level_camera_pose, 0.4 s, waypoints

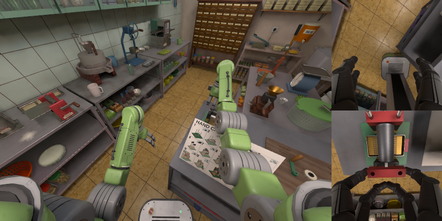R 314 521 559, 0 100 0, -54 0 -84, 74, tips 19 -45 146, 18 44 146, -18 4 146, -18 -5 146. L -144 617 321, 0 100 0, 100 0 -1, 126, tips 18 74 147, 18 -74 147, -18 -74 147, -18 74 147. Base. Camera 705, 0 72 69, 100 0 0
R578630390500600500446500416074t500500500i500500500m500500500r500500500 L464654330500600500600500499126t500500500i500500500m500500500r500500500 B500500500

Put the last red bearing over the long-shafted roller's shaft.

R578631390500600501447500415059t500537491i500446480m500458464r500542465
